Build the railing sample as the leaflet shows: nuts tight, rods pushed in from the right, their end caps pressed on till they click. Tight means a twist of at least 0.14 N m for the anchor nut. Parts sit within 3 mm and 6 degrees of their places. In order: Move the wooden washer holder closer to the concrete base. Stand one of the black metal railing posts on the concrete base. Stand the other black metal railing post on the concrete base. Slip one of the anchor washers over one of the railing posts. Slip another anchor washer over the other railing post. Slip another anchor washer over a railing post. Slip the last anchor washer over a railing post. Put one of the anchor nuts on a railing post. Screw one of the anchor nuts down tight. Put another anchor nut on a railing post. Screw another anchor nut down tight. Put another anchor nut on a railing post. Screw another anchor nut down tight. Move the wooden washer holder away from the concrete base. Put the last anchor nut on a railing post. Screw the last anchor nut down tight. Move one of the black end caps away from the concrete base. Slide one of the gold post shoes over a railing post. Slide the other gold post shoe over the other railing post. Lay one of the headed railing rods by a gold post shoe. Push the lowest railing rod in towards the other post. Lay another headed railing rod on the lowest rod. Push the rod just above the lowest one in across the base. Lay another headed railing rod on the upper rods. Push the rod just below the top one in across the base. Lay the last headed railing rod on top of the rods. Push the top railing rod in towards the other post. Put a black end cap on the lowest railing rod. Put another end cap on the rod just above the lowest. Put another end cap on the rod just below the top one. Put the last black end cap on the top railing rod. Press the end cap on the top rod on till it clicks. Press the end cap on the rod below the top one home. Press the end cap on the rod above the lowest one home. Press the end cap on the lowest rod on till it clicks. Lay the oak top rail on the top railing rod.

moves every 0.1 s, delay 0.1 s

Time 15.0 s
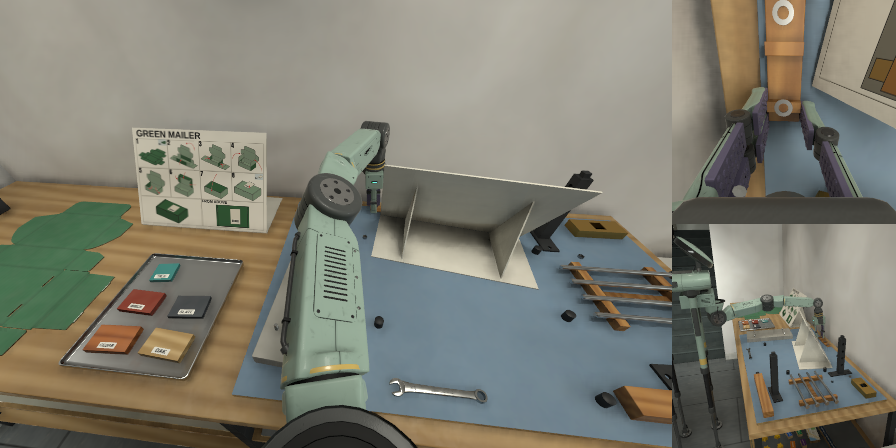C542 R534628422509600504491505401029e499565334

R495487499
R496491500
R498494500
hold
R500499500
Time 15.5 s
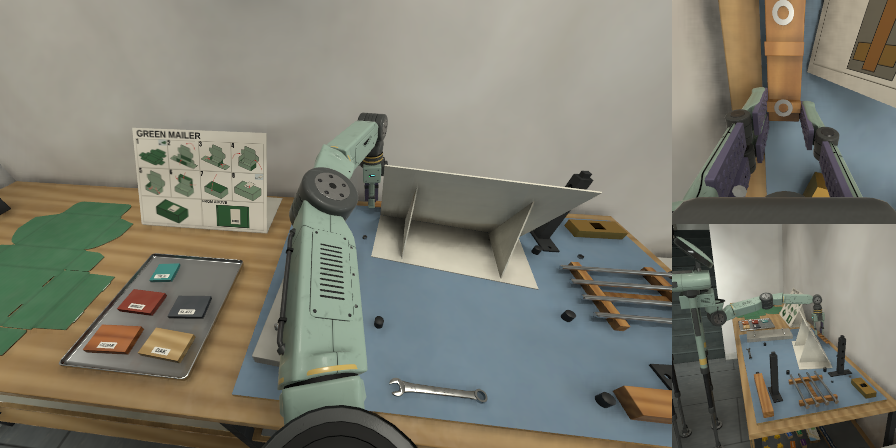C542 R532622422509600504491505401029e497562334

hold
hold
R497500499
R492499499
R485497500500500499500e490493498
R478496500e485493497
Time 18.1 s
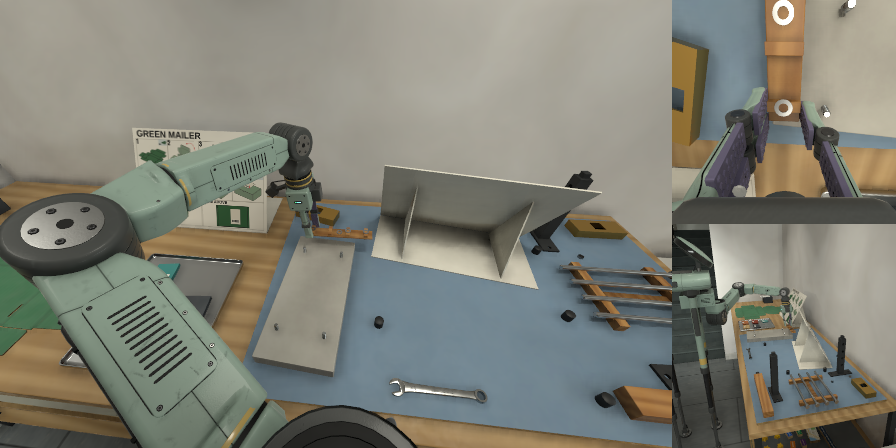C542 R485614375509599505491506401029e435549296

R503499458e481508474
R508500460e484510478
R516502463e490503483
R524503468499500500500
R530504476
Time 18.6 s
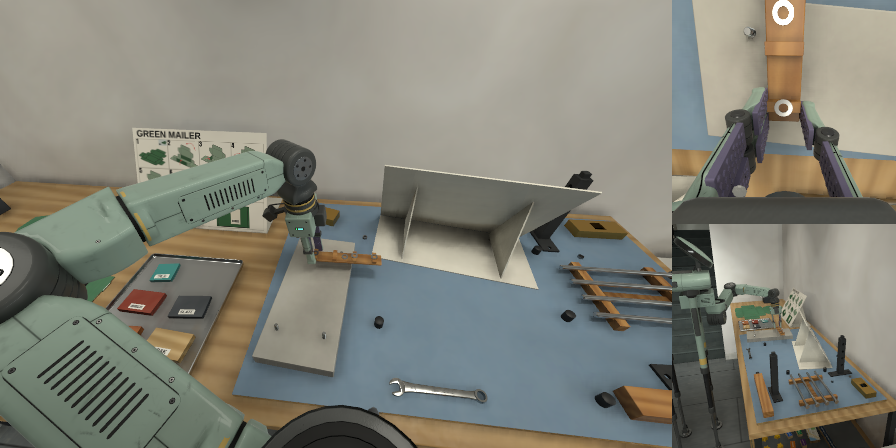C542 R490614354509599505491506401029e426550282

R533505484
R537506490
R538506494
R538506496
R537505496
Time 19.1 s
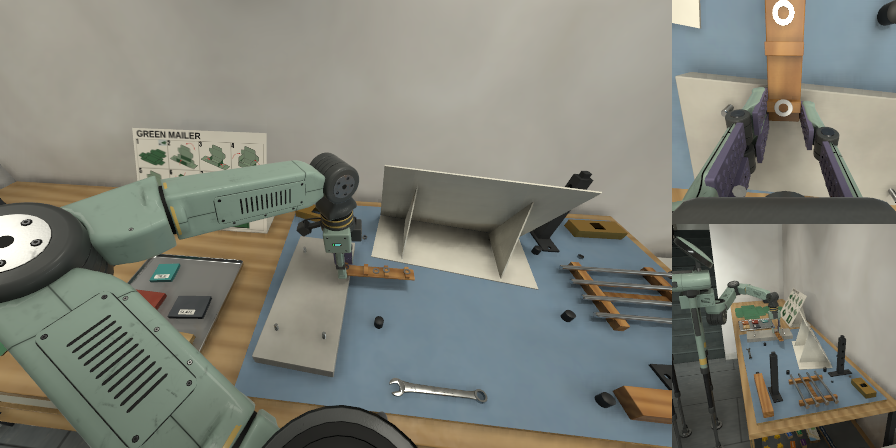C542 R509617346509600504491505401029e431547288

R536505496e517500524
R534506496
R528507497
R522507497
R518508498
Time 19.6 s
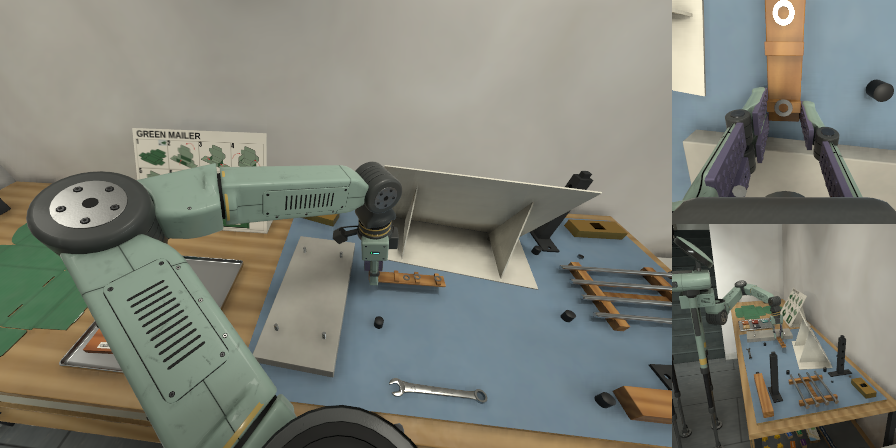C542 R526621344509600504491505401029e440546301

R514510499
R513512499
R512512499
R509508499
R506505499
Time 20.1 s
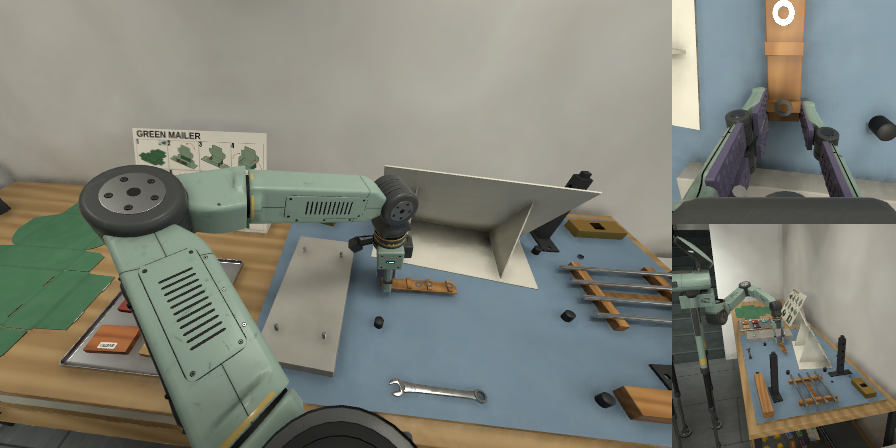C542 R534626344509600504491505401029e446547308

hold
hold
hold
R500502500
R500504500
R500505500
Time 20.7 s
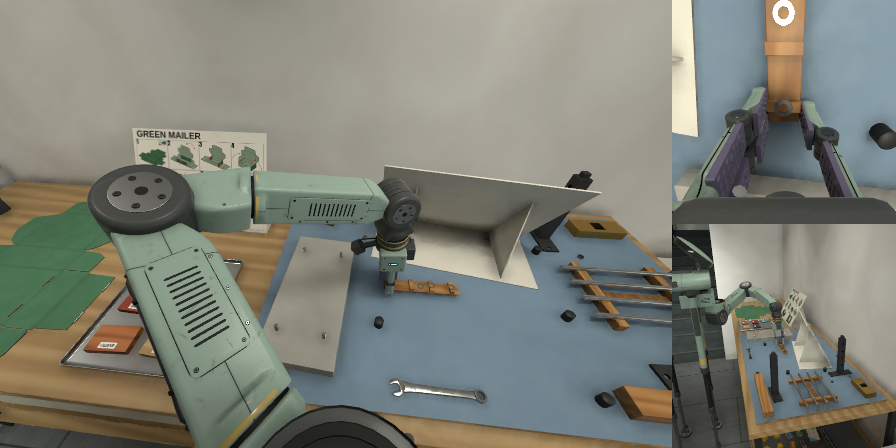C542 R535628344509599504491505401029e447548309

R500505500
hold
R500502500
hold
hold
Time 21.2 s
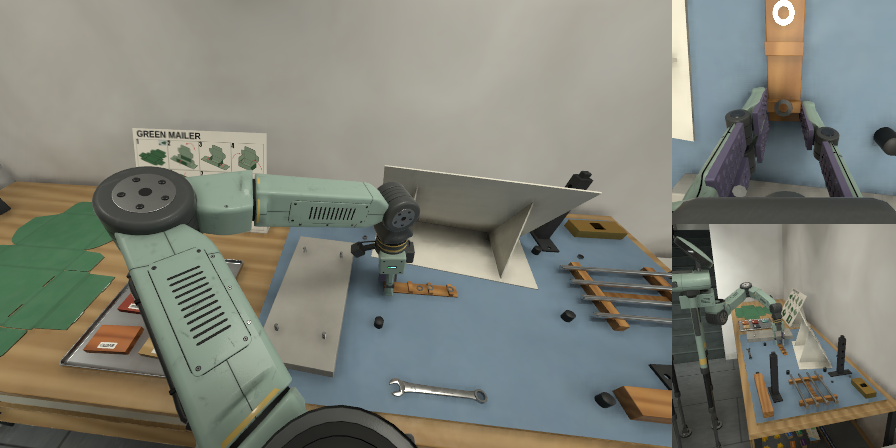C542 R535630344509599504491505401029e447549309

R500501500500500500515
hold
hold
hold
hold
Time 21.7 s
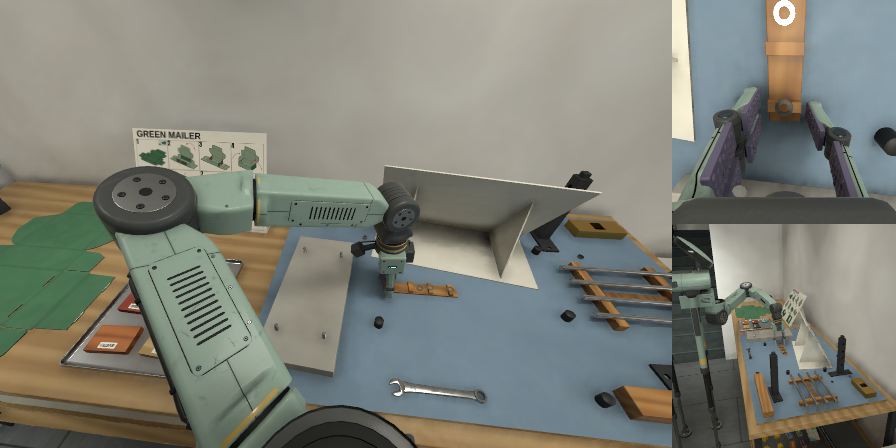C542 R535630344509599504491505401044e447549309

hold
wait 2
R500494499
R499486499
R498479499
R498477500
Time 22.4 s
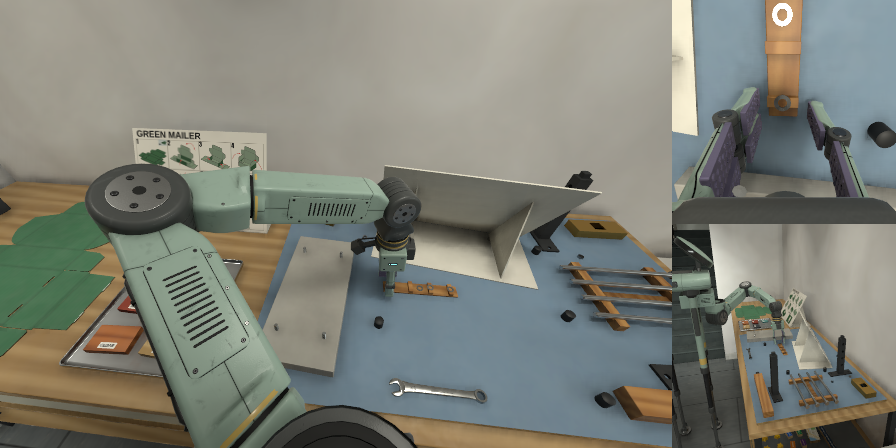C542 R535626343509599504491505401044e447547308

R498482500
R499489500
R500495500
hold
hold
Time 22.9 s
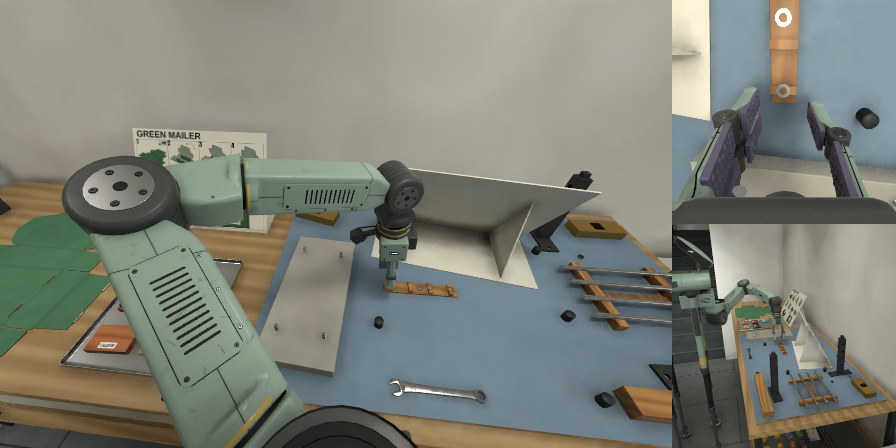C542 R534619343509599504491505401044e446544306

hold
B499496500
B497490500
B494483500
B492476499
B490470499
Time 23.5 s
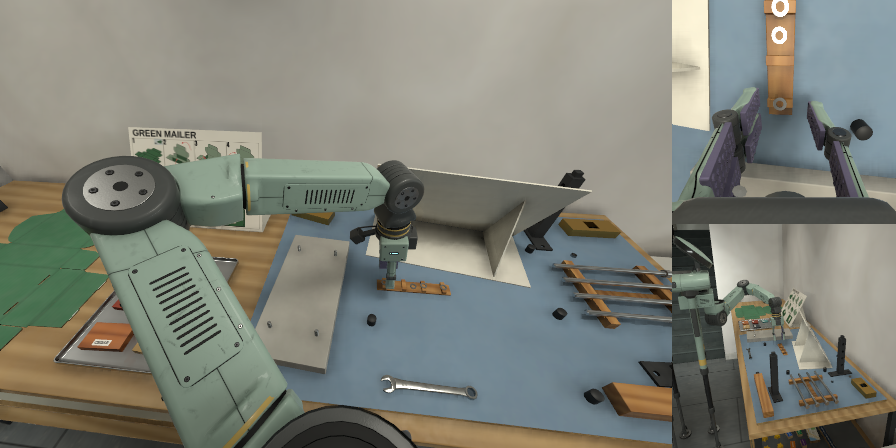C542 R534619343509599504491505401044e446544306

B488466499
R500500500 B487463500
B487461500
B487460499
B487462499
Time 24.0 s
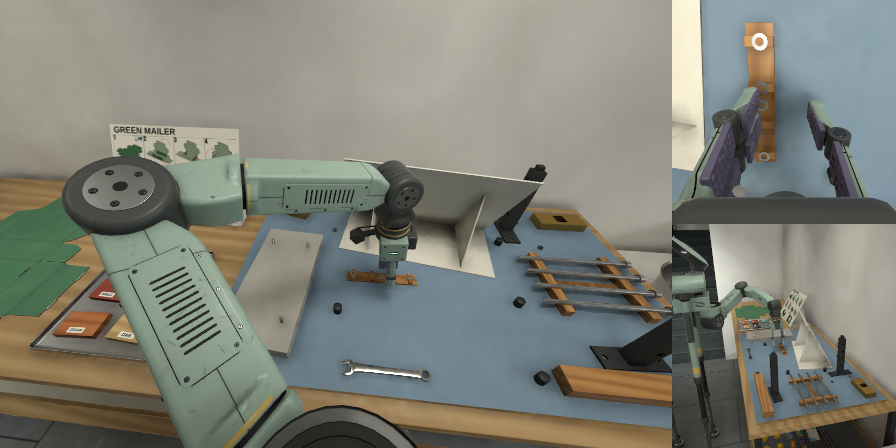C542 R534619343509599504491505401044e444544307

B488464499
B489467500
B491471500
B492477500
B494484499
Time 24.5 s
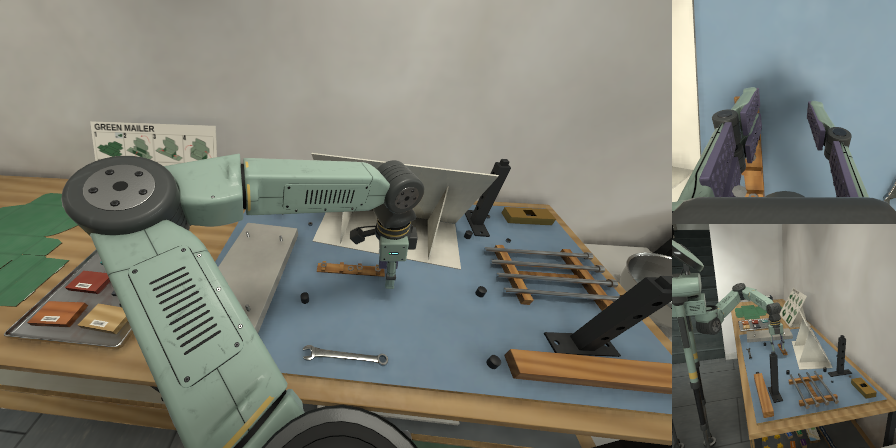C542 R534619343509599504491505401044e444544306

B497491499
hold
hold
hold
hold
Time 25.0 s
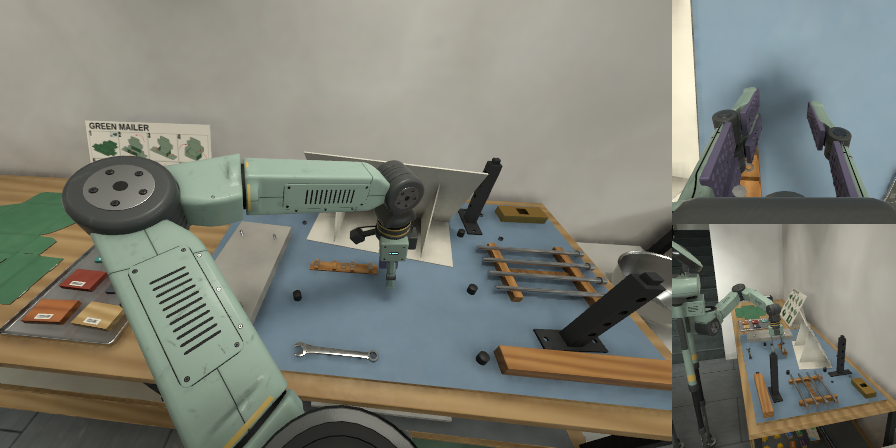C542 R534619343509599504491505401044e446544306

hold
R503492499500503500518e500506503
R507482497500507501500e501511507
R514470495501512501500e508502508
R520460493501516502500e514499512
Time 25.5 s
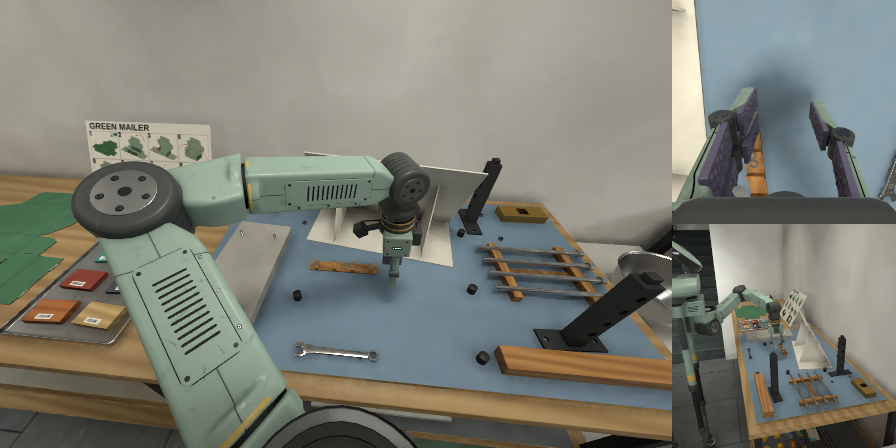C542 R536613342509600504484505401052e446546307

R523457492501517502500e520501517
R527457491501519502500e525495517
R530460489500519502500e530487514
R533460488500519502500e534483513
R536463488501519502500e537484513
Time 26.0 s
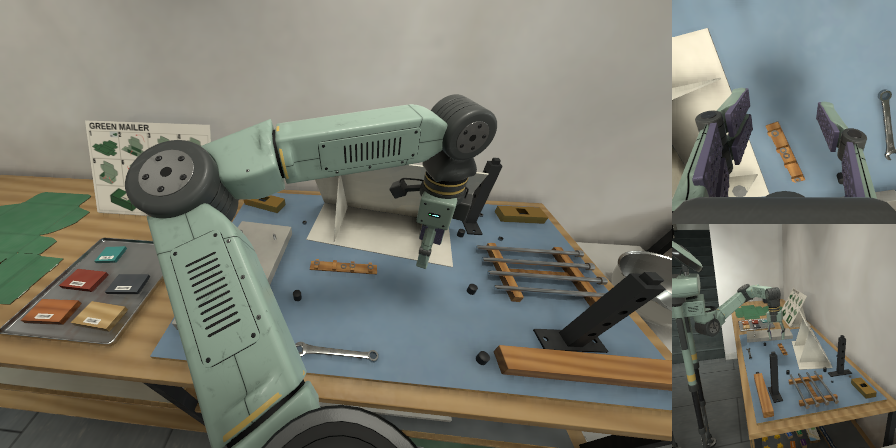C542 R549592338507600503454506411062e457543314

R538466487501519502500e540487514
R540471486500519502500e544500519
R542473485500519501500e548501518
R544478485500518501500e548495511
R545481484501518501500e549491505
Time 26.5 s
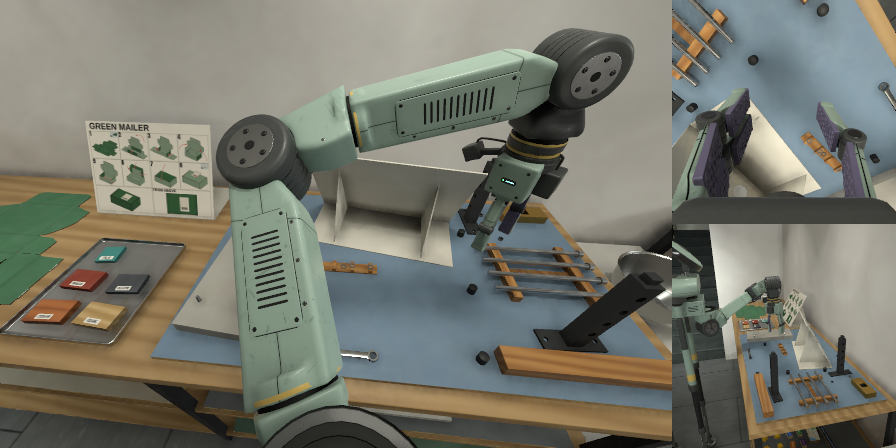C542 R572573329504600502423504436062e481539323

R546486483501519501500
R549489483500519501500
R549493483500519501500
R548498483500519501500
R549502482500519501500
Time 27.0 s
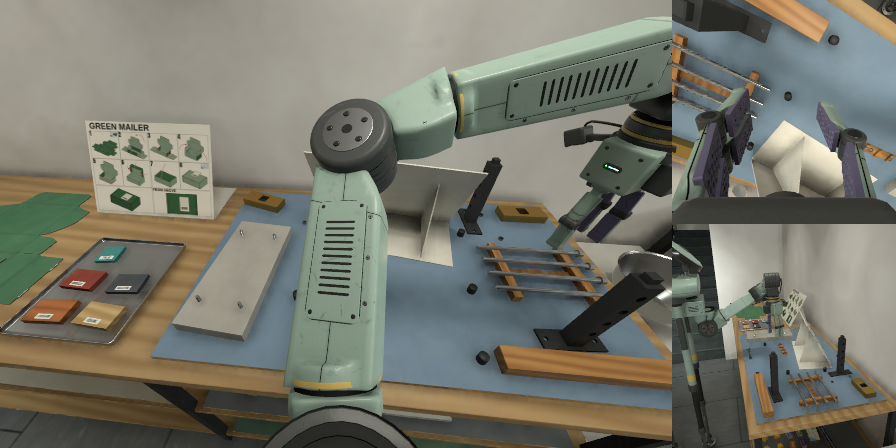C542 R599566320502600501405502468062e509534324

R548505483500518500500
R545508485500517500500
R538510487500514500500
R527509491500510499500
R517507494500507499500
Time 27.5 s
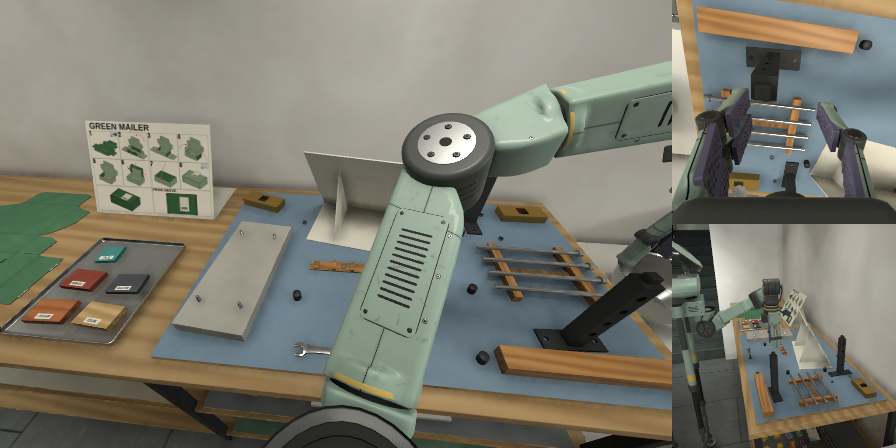C542 R622569311499600499400499498062e535537318

R510504498501504499500
R504502500
R501501500
R500501500500500500500
hold
R500500500
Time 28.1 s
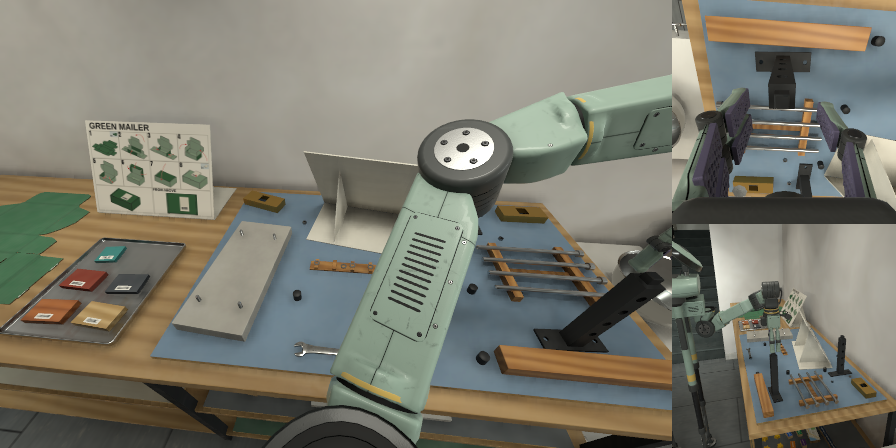C542 R626571310500600500400500504062e540538317

R500501500
R500507500e500507504
R500515500
R501524500
R501529500
R501528499
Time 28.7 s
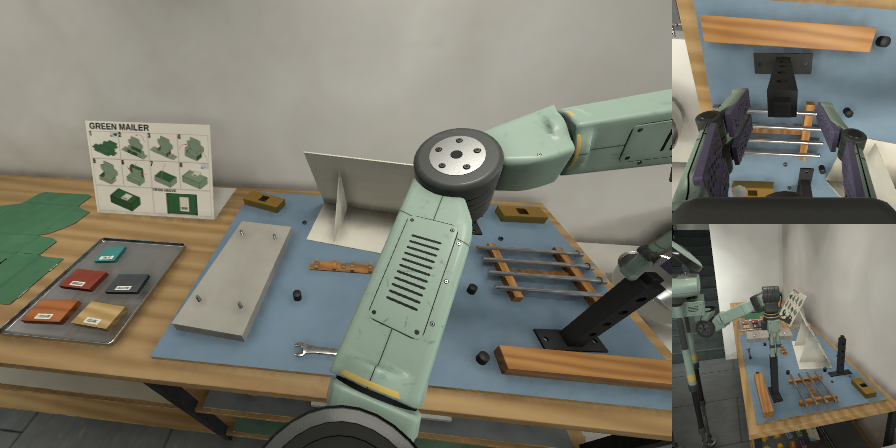C542 R626576310500600500400500504062e540542319

R501522500
R501515500
R500510500
hold
R500501500
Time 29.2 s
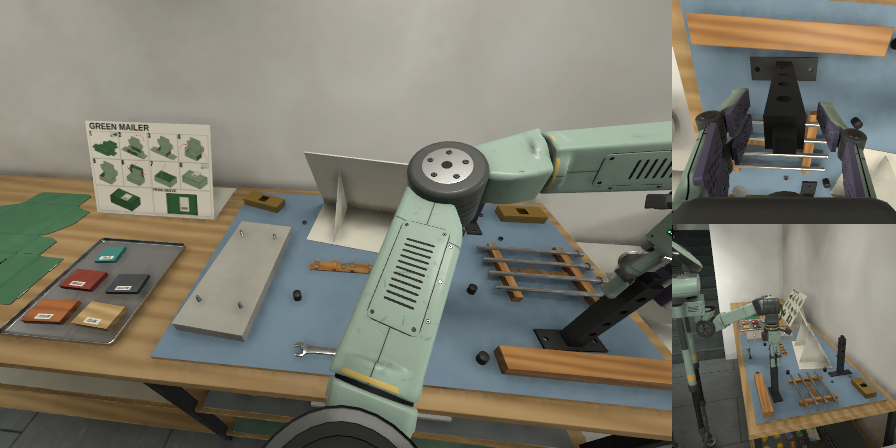C542 R626588310500600500400500504062e539546322

R500500500500501500460
R500500500500501500460
R500500500500500500460
R500500500500500500460
R500500500500500500460
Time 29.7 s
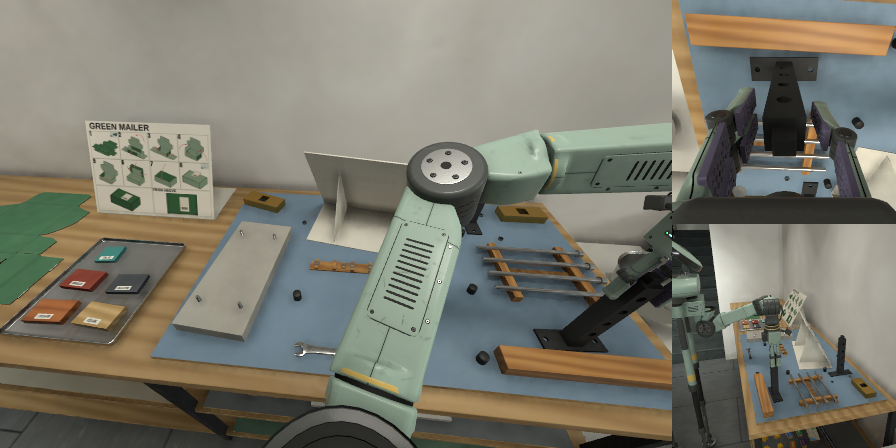C542 R626588310500600500400500504047e539547322

R500500500500500500461
hold
hold
hold
hold
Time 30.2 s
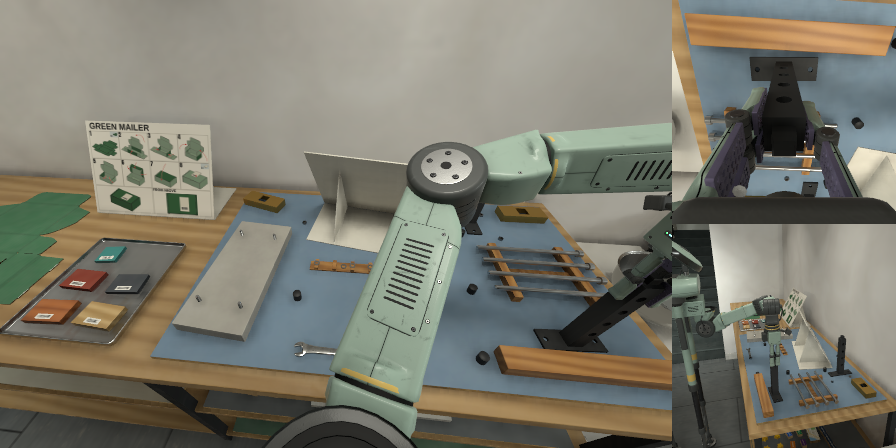C542 R626588310500600500400500504030e539547322

hold
hold
R499492500
R496484501
R483479506
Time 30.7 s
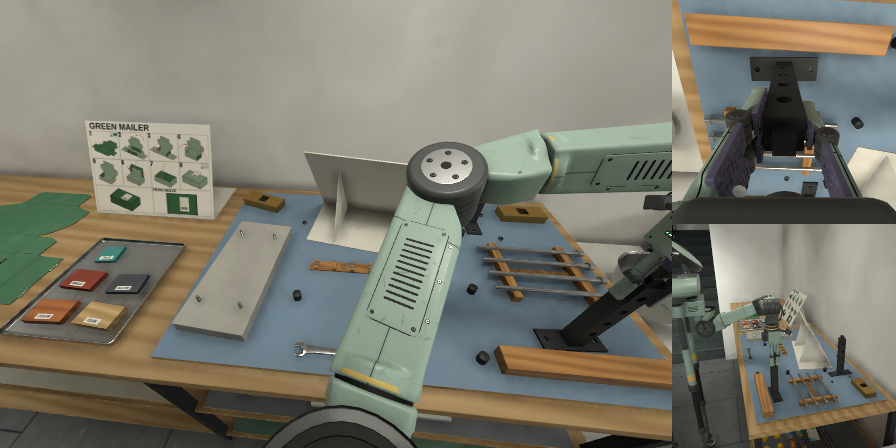C542 R626588310500600500400500504029e539546322

R467480512
R455484516500501500500
R450489517
R447491519e450502512
R448491518499501501500e452504509
